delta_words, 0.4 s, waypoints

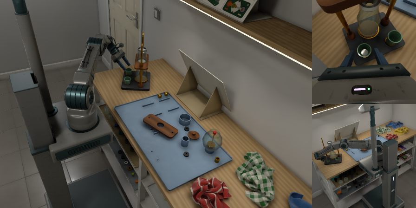R -155 942 1587, 63 74 -23, -34 -1 -94, 62. Base. Camera 1024, 4 63 78, 100 -7 0

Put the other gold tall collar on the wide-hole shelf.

R left 18 up 26 away 6 B500500500
